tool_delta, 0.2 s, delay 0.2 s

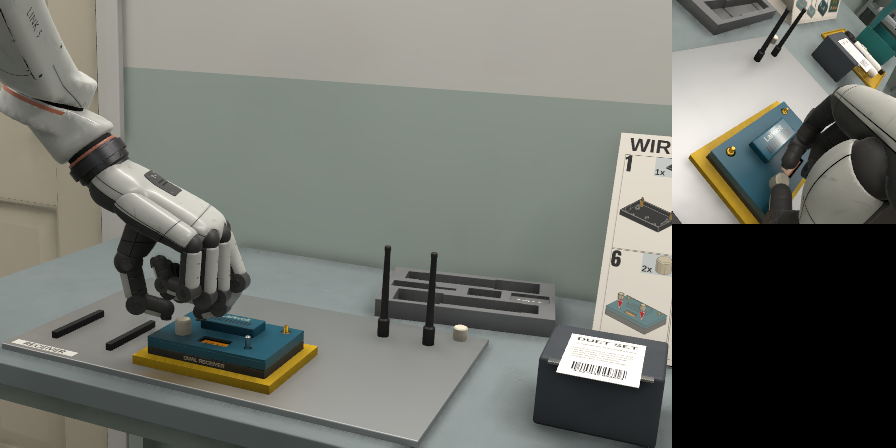R -161 341 897, 2 100 1, 100 -2 -5, 8, tips 24 45 155, 25 88 156, 9 62 105, -14 58 93, -30 56 83. Base. Camera 396, 1 24 97, 100 -4 0

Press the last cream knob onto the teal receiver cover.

R519559450501500460502t501499500i500501500m500501500r500499501l501499501
